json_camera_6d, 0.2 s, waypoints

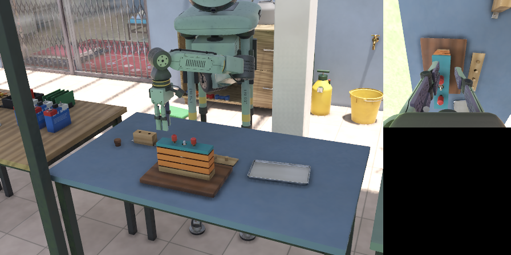R -99 -16 1540, 5 91 41, 40 -40 83, 32. Base. Camera 826, -6 -91 -42
{"arm": {"position": [-0.099, -0.016, 1.540], "rotation": [-0.916, -0.122, 0.383, 0.398, -0.398, 0.827], "gripper": 0.032}, "base": [0.000, 0.000, 0.000]}

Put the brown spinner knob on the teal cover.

{"arm": {"position": [-0.135, -0.017, 1.581], "rotation": [-0.926, -0.106, 0.363, 0.374, -0.407, 0.834], "gripper": 0.032}, "base": [0.000, 0.000, 0.000]}
